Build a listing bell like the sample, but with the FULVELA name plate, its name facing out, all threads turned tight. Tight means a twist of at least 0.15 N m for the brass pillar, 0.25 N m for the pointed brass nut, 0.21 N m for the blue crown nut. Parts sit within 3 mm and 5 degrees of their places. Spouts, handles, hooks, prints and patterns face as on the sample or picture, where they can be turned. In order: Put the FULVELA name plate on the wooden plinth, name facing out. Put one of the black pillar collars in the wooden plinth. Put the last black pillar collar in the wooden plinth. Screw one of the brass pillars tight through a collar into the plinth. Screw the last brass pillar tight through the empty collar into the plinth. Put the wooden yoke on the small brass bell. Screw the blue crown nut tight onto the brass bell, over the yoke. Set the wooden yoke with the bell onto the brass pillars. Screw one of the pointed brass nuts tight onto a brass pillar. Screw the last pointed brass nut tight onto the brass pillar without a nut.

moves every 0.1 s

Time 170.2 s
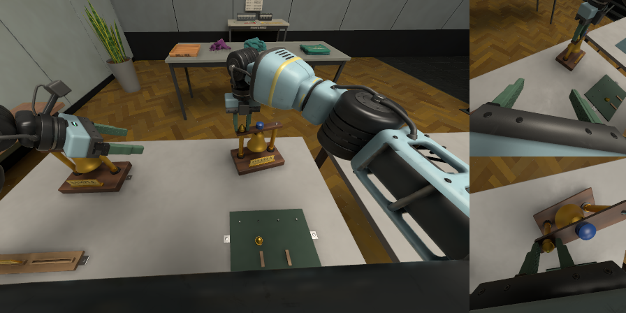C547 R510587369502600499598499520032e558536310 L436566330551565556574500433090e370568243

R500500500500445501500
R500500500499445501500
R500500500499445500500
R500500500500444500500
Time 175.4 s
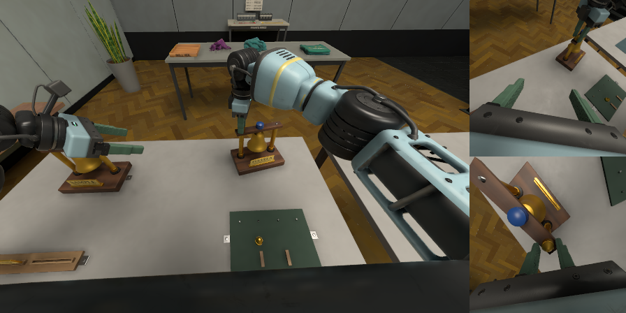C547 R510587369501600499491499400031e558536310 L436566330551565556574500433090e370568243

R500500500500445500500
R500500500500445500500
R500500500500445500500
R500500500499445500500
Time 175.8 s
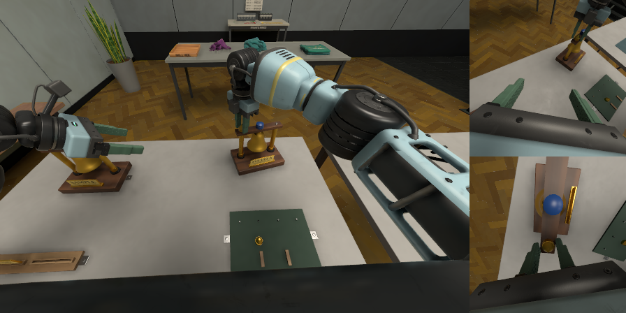C547 R510587369501600499567499426031e558536310 L436566330551565556574500433090e370568243

R500500500499445500500
R500500500500445500500
R501500500500445500500
R501500500500445500500
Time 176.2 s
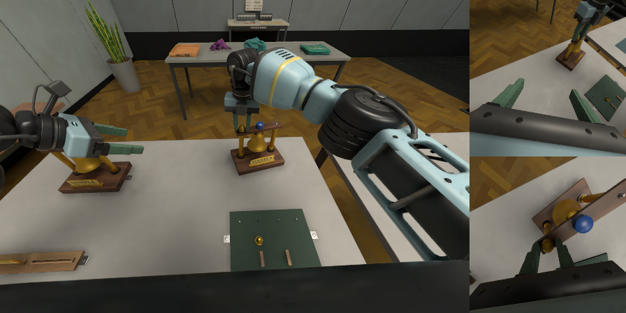C547 R510587369502600499600498500031e558536310 L436566330551565556574500433090e370568243

R500500500500445501500
R500500500499445501500
R500500501499445500500
R499500500500445500500
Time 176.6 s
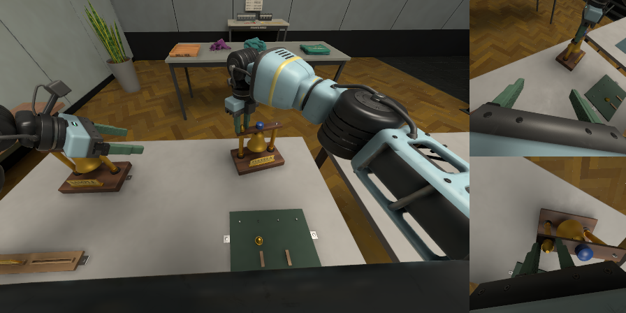C547 R510587369502600499568500574031e557535310 L436566330551565556574500433090e370568243

R500500500500445500500
R501500500500445500500
R500500500499445501500
R500500500499445501500
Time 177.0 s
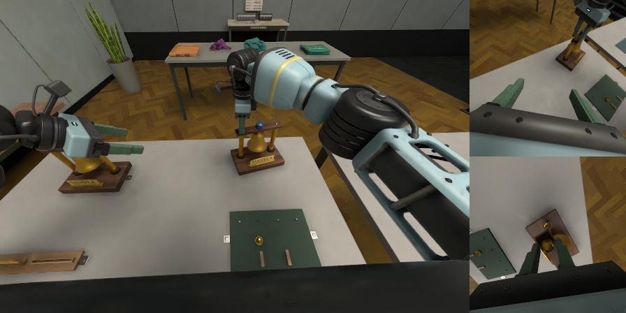C547 R510587369502600499502501600031e558535310 L436566330551565556574500433090e370568243

R499500500500445500500
R500500500500445500500
R500500500499445500500
R500500500499445500500
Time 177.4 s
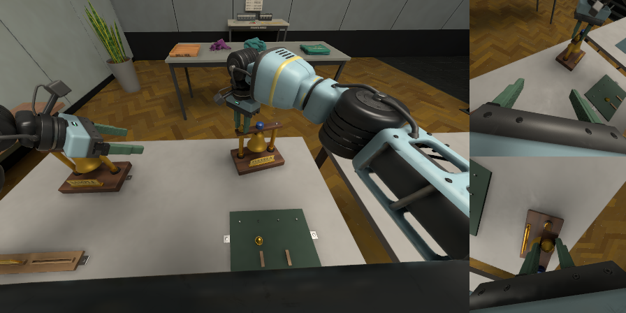C547 R510587369502600499421502561031e558535310 L436566330551565556574500433090e370568243

R500500500500444500500
R500500500500445501500
R500500500499446500500
R500500500499448500500
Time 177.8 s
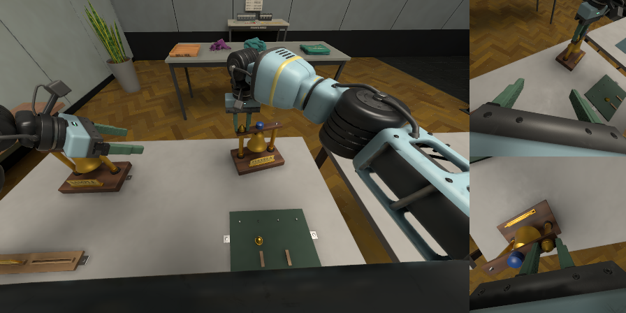C547 R510587369501600499401501483031e558535310 L436566330551565556574500433090e370568243

R500500500500454500500
R500500500500472500500
R500500500500490500500
hold
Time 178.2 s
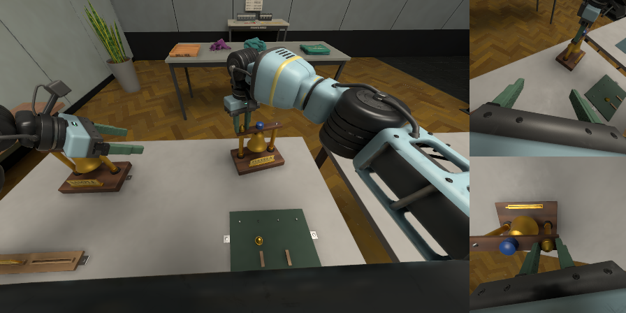C547 R510587369501600500413501450031e558535310 L436566330551565556574500433090e370568243

hold
R500500500500523500489
R500500500500546500500
R500500500500555500500
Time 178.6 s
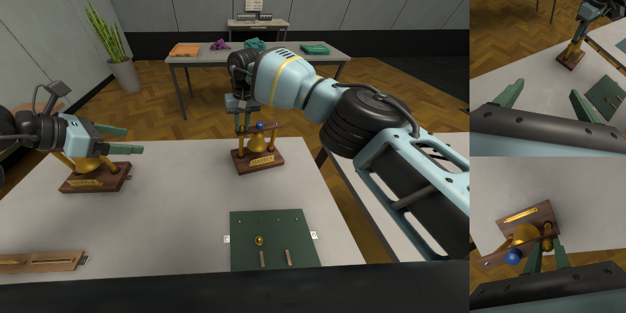C547 R510587369501600499400501492023e558535310 L436566330551565556574500433090e370568243

R500500500500555500500
R500500500501555500500
R499500500501555499500
R499500500500555500500
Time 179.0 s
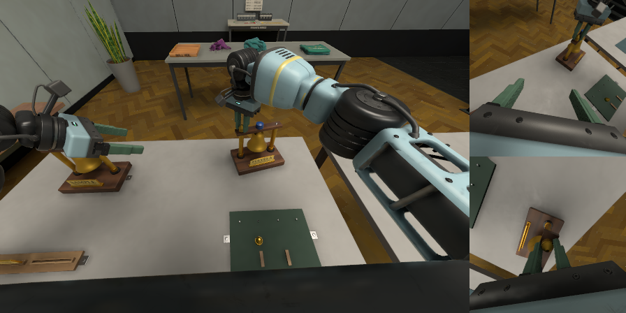C547 R510587369502600500427502568023e558535310 L436566330551565556574500433090e370568243

R499500500500555500500
R499500500500555500500
R499500500501555500500
R499500500501555500500
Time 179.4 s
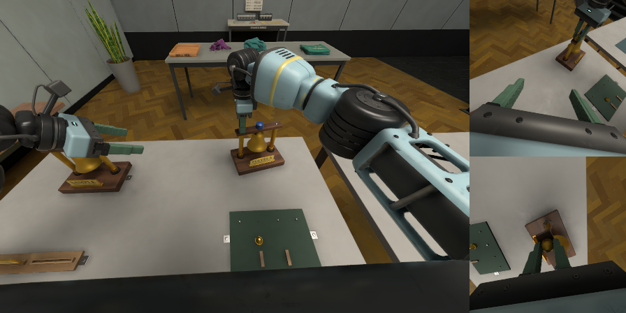C547 R510587369501600499501501600023e558535310 L436566330551565556574500433090e370568243

R499500501501555500500
R499500501501556500500
R499500501501556500500
R499500501501555499500
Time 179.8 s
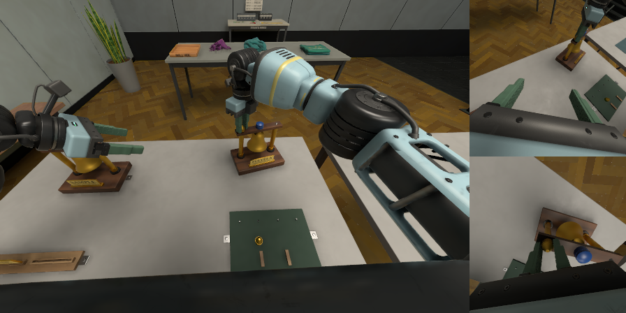C547 R510587369501600499575500566023e558535310 L436566330551565556574500433090e370568243

R499500501501555499500
R499500501501555499500
R499500501501555500500
R499500501501555500500
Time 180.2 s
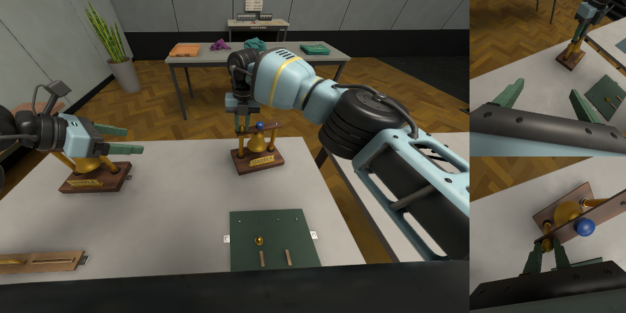C547 R510587369501600499599499489023e558535310 L436566330551565556574500433090e370568243

R500500501501555499500
R500500501501555499500
R500500501501555499500
R500500501501556500500
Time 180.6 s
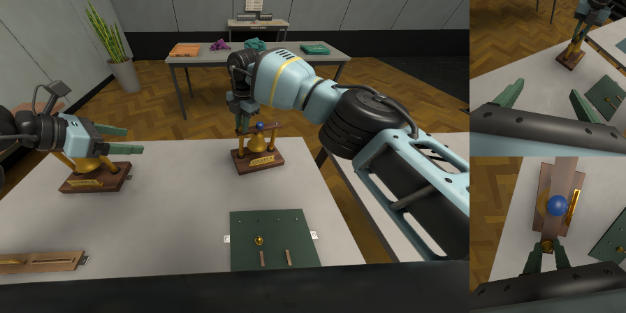C547 R510587369501600499559499419023e558536310 L436566330551565556574500433090e370568243

R500500501501556500500
R500500501500555500500
R500500501500554499500
R500500501501552499500
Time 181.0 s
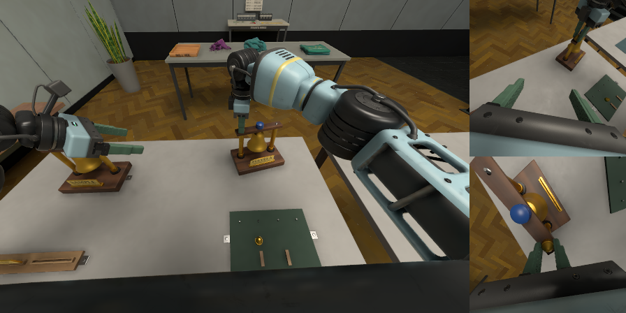C547 R510587369501600499481499402023e558536310 L436566330551565556574500433090e370568243

R500500501501542500509
R500500500500505500500
R500501500500466500500
R500501500500448500500
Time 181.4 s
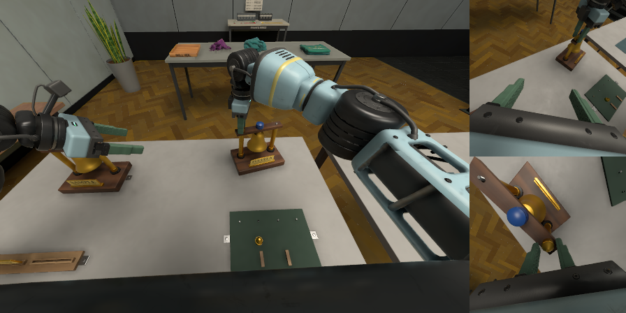C547 R510587369501600499491500400032e558536310 L436566330551565556574500433090e370568243

R501500500500445500500
R500500500499445500500
R500500500499444500500
R499500500500445500500
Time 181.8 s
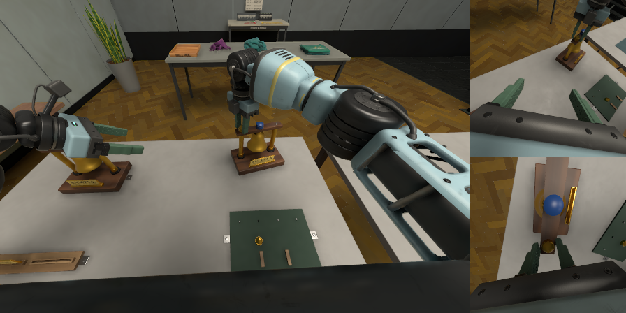C547 R510587369501600499568498426032e558536310 L436566330551565556574500433090e370568243

R500499500500445501500
R500500500500445501500
R500500500500445500500
R500500500500445500500
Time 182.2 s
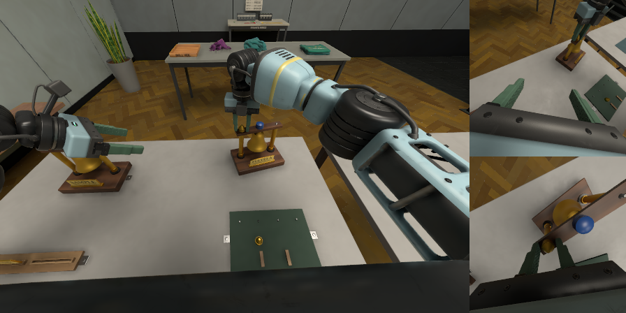C547 R510587369501600499600499500032e558536310 L436566330551565556574500433090e370568243

R500500500499445500500
R500500500499445500500
R500500500500445500500
R500500500500445500500
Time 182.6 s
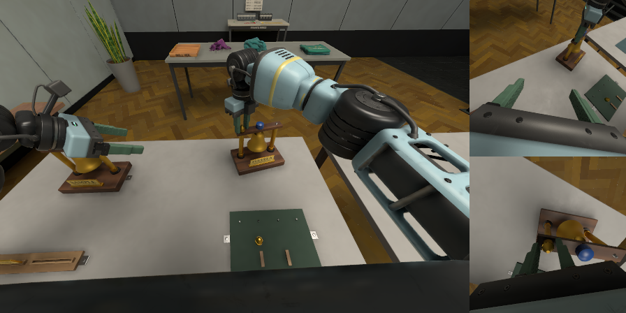C547 R510587369502600499567499574032e558535310 L436566330551565556574500433090e370568243

R500500500499445500500
R500500500499445501500
R500500500500444501500
R500500500500444500500
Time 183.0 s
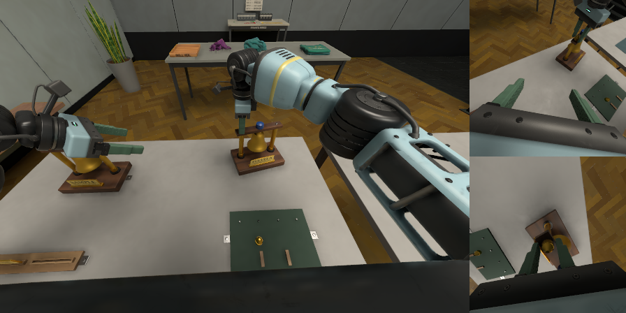C547 R510587369501600500490501600032e558535310 L436566330551565556574500433090e370568243

R500500500499445500500
R500500500499445500500
R500500500500445500500
R500500500500445500500
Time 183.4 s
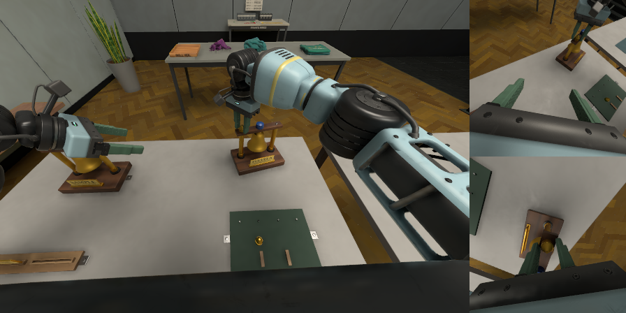C547 R510587369502600500420501560032e558535310 L436566330551565556574500433090e370568243

R500500500499447500500
R500500500499454500500
R500500500500464500500
R500500500500480500500
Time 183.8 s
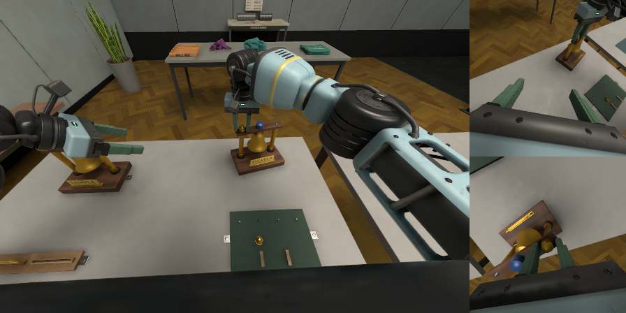C547 R510587369502600500400502502032e558535310 L436566330551565556574500433090e370568243

hold
hold
R500500500500523500488
R500500500500546500500
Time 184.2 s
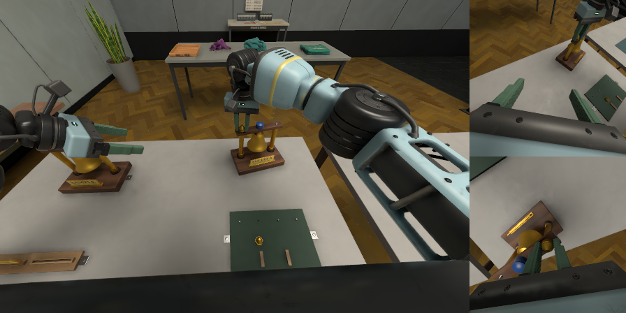C547 R510587369502600499403502524023e558535310 L436566330551565556574500433090e370568243

R500500500501554500500
R499500500501555500500
R499500500501556500500
R499500500501555500500
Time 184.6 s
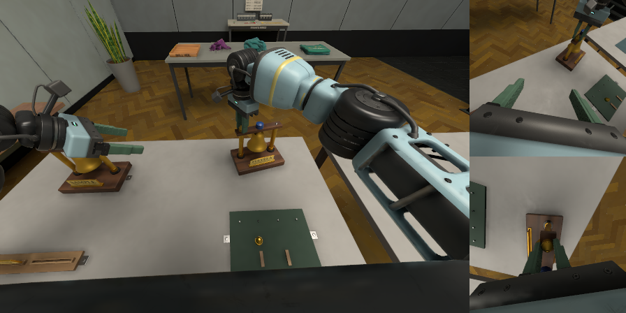C547 R510587369502600499452502588023e558535310 L436566330551565556574500433090e370568243

R499500500501555500500
R499500500501555500500
R499500501501555500500
R499500501501555500500
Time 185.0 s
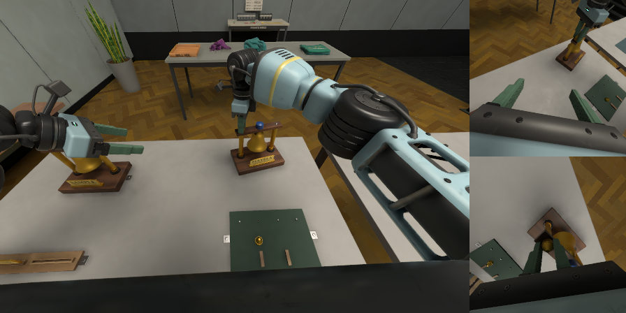C547 R510587369501600498532501595023e558535310 L436566330551565556574500433090e370568243

R499500501501555500500
R499500501501555499500
R499500501501556499500
R499500501501555499500
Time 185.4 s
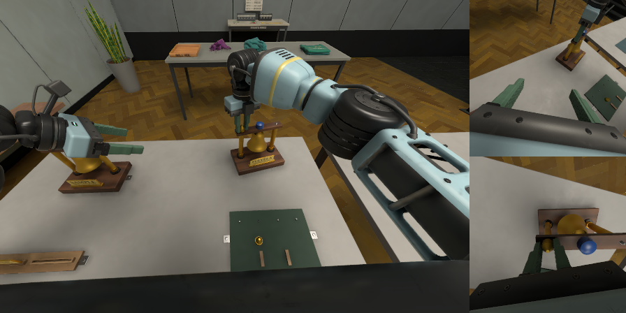C547 R510587369501600498592500540023e558535310 L436566330551565556574500433090e370568243

R499500501501555499500
R500500501501553499500
R500500501501542499500
R500500501501530499492
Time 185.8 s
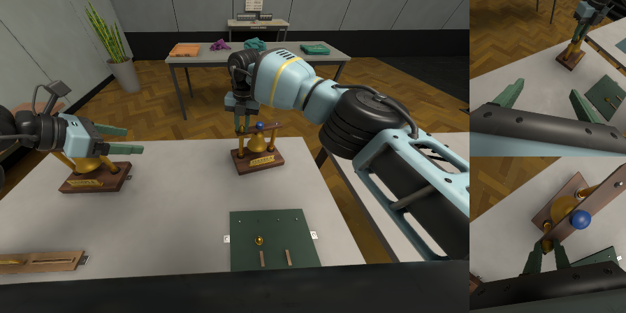C547 R510587369501600499596499472023e558536310 L436566330551565556574500433090e370568243

R500500501501525499500
R500500501501524499500
R500500501500519499500
R500500501500514499500
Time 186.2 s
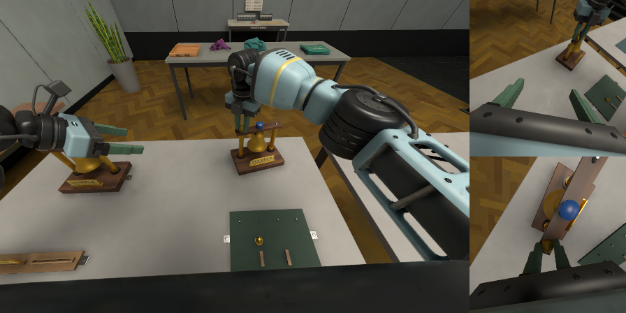C547 R510588369501600499583499444022e558536310 L436566330551565556574500433090e370568243

R500500501501511499500
R500500501500510499500
R500500501500510499500
R500500501500510499500
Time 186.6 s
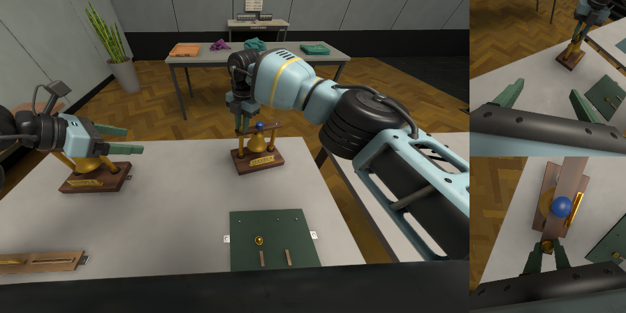C547 R510588369501600499574499433022e558536310 L436566330551565556574500433090e370568243

R500500501500510499500
R500500501500511499500
R500500501500511499500
R500500501500510499500
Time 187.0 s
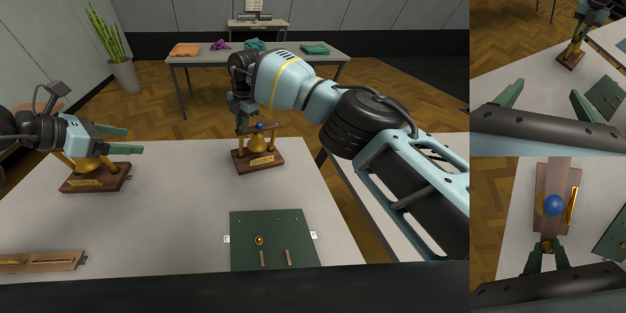C547 R510588369500600499560499420022e558536310 L436566330551565556574500433090e370568243

R500500501500510499500
R500500501500510499500
R500500501500510499500
R500500501500510499500
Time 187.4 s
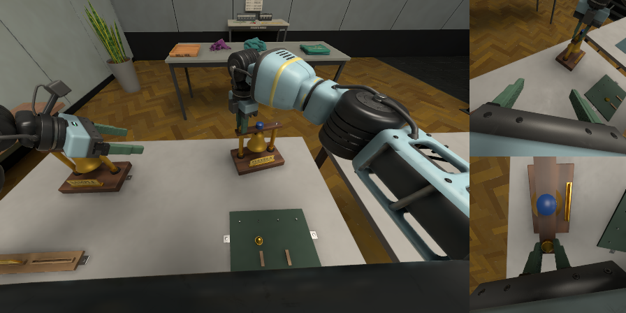C547 R510588369500600499547499412022e558536310 L436566330551565556574500433090e370568243

R500500501500511499500
R500500501500511499500
R500500501500510499500
R500500501500510499500
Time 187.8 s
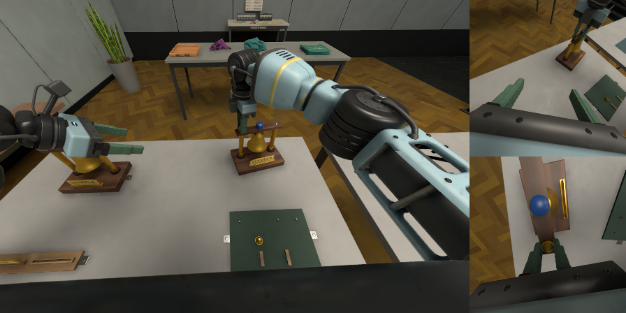C547 R510588369500600499533499406022e558536310 L436566330551565556574500433090e370568243

R500500501500508499500
R500500501500506499500
R500500501500504499500
R500500501500504499500
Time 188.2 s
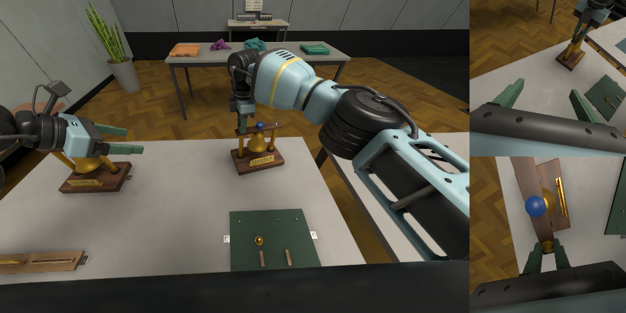C547 R510588369501600499526499403022e558536310 L436566330551565556574500433090e370568243

R500500500500500500500
hold
hold
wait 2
R500500500500503500500
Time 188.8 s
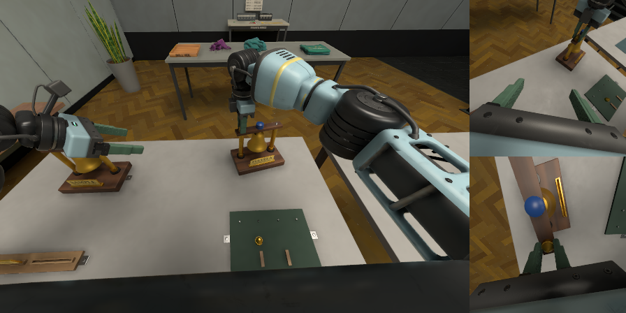C547 R510588369501600499525499403022e559536310 L436566330551565556574500433090e370568243

R500500500500507500500
R500500500500507500500
hold
hold
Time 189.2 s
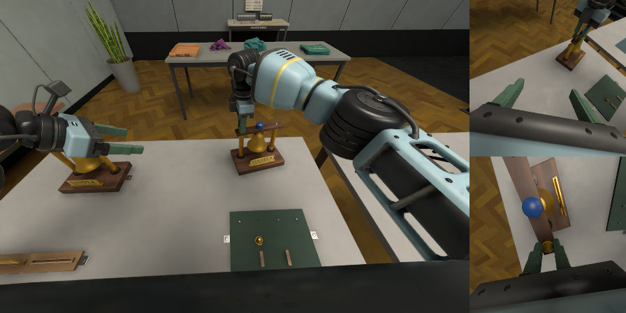C547 R510588369501600499520499402022e559536310 L436566330551565556574500433090e370568243

R500500500500501500512
hold
hold
R500500500500501500500
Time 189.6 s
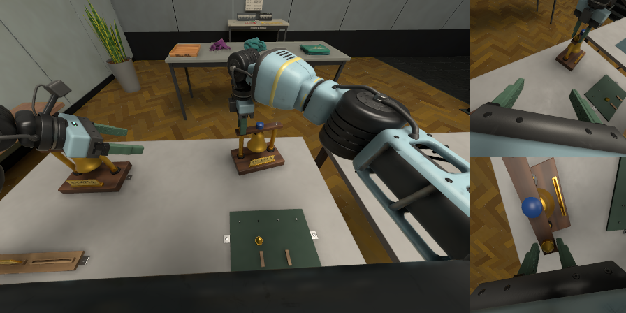C547 R510588369501600499519499402034e559536310 L436566330551565556574500433090e370568243

R500499500
R500492500
R500484499500499500500
R501479489500494500500
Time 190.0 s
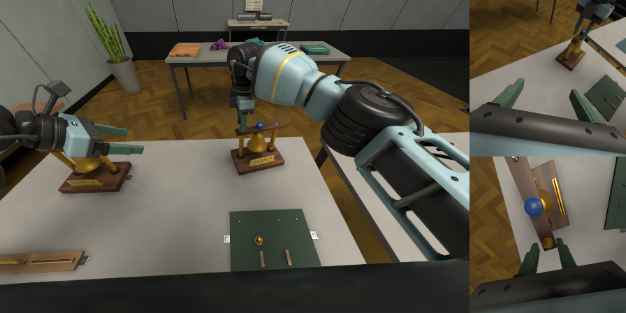C547 R510583368501600499521499402034e559534310 L436566330551565556574500433090e370568243

R503481478500488500500
R505493467500482500500
R506507460499477500500
R507516455499474500507
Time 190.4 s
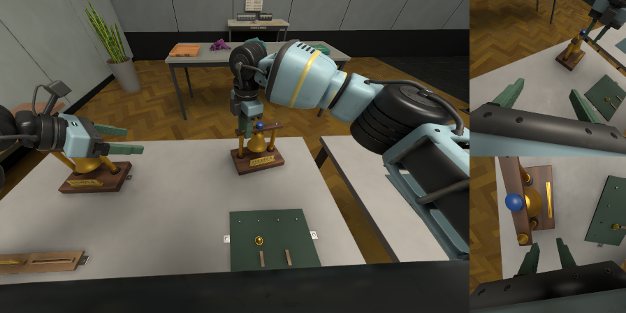C547 R512582354501600499548499412034e573533311 L436566330551565556574500433090e370568243

R507521450499472500500
R507525447499471500500
R507526446499470500500
R507526447500470500500
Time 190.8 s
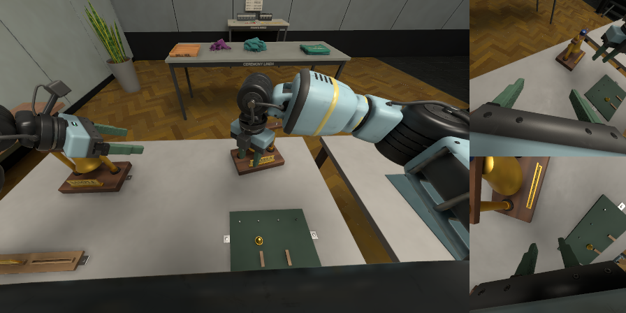C547 R516592331501600500581499441041e588540309 L436566330551565556574500433090e370568243

R507526447500470500500
R507526446499470500500
R508525446499471500500
R508526447499471500500e511512495
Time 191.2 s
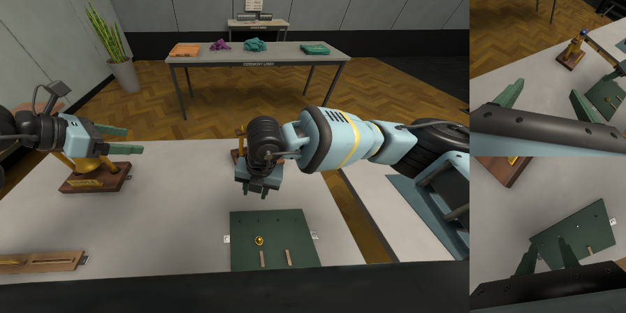C547 R520602307500600500598500482041e596546306 L436566330551565556574500433090e370568243

R507526449499471500500
R506526453499474500500
R505525460500478500500
R504522471500483500500
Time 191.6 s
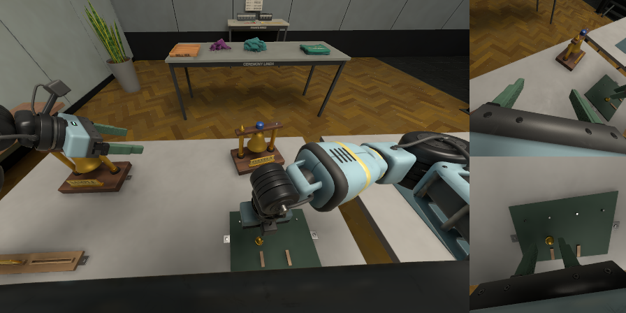C547 R523613288500600500598500520041e598553305 L436566329551565556574500433090e370567243

R502518483499490500500
R501512493499496500500
R500506498
hold
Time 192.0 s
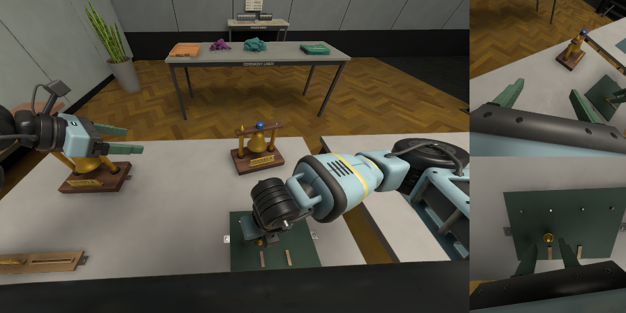C547 R523618285500600499597500526041e598556304 L436566329551565556574500433090e370567243

hold
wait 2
R501506500
R501513500501500500500
R501517499
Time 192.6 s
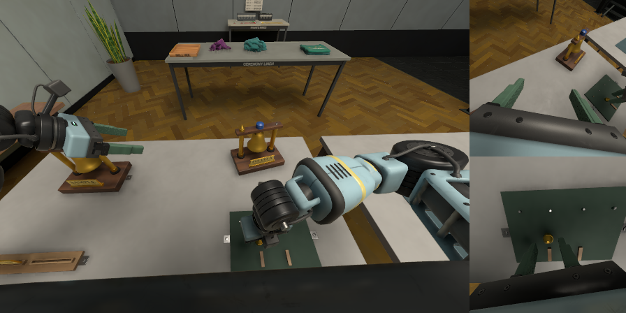C547 R524620285500600500597500525041e598558303 L436566329551565556574500433090e370567243

R501518499e499507498
R501516500
R500513500
R500508500
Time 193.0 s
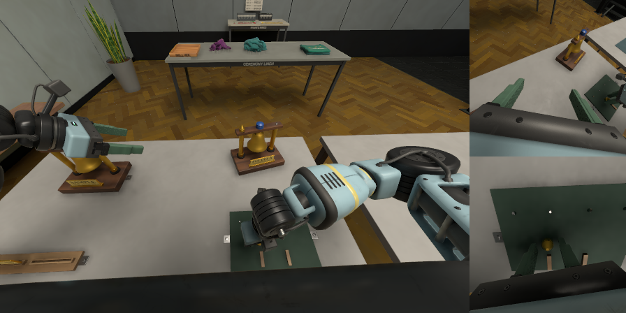C547 R524627284500600500597500525041e598561302 L436566329551565556574500433090e370567243

hold
hold
R500500500500500499476
hold
